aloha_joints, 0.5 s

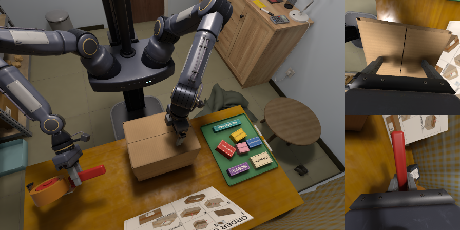R joints 52 45 42 107 32 -17 20, 595 -321 194, 77 10 -63, 63 -19 75, 22. L joints -2 47 23 83 -35 63 129, 529 69 236, 0 -9 -100, 100 1 0, 109. Torso joints 565. Base. Camera 838 -96 918, -47 23 -85, 34 94 7
[-0.032, 0.821, 0.406, 1.441, -0.618, 1.099, 2.244, 0.99, 0.911, 0.781, 0.725, 1.864, 0.558, -0.301, 0.355, 0.20, 0.565, 0.000, 0.000, 0.000]

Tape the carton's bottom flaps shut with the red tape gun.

[-0.028, 0.827, 0.402, 1.451, -0.621, 1.084, 2.247, 1.00, 1.100, 0.894, 1.045, 1.972, 0.461, -0.507, 0.620, 0.00, 0.565, 0.000, 0.000, 0.000]
